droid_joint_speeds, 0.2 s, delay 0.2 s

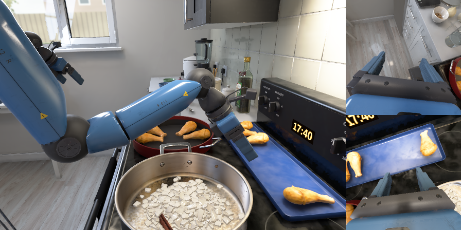R joints 34 14 97 -16 -79 -154, 502 -568 97, 28 -51 -81, -87 -49 0, 67. L joints -5 4 132 -9 -94 -170, 536 213 219, 66 10 -75, 16 -99 0, 94. Torso joints 801. Base. Camera -43 -671 388, 80 49 -34, 52 -86 -3

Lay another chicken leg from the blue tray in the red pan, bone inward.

[0.42, 0.12, -0.19, 0.19, 0.09, -0.32, 0.29, 0.00, 0.00, 0.00, 0.00, 0.00, 0.00, 0.00, 0.000, 0.000, 0.000, 0.00]
